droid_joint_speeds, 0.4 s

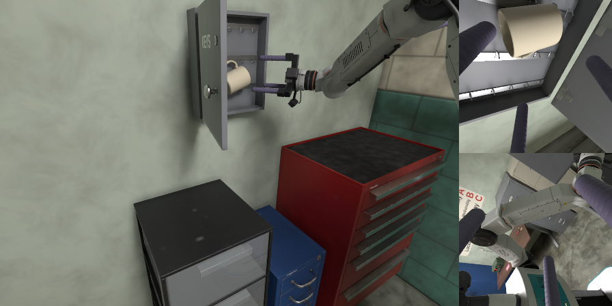R joints 136 65 89 99 140 71 -43, 493 -144 658, 18 95 -25, 96 -23 -18, 116. L joints 152 -9 21 95 -92 -74 0, 788 165 465, 84 54 0, -47 73 -50, 116. Torso joints 772. Camera 67 718 564, 79 -46 -40, -50 -86 0

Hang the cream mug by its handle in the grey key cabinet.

[0.00, 0.00, 0.00, 0.00, 0.00, 0.00, 0.00, 0.00, 0.12, 0.07, 0.28, 0.24, 0.15, -0.35, 0.12, 0.00, 0.000]
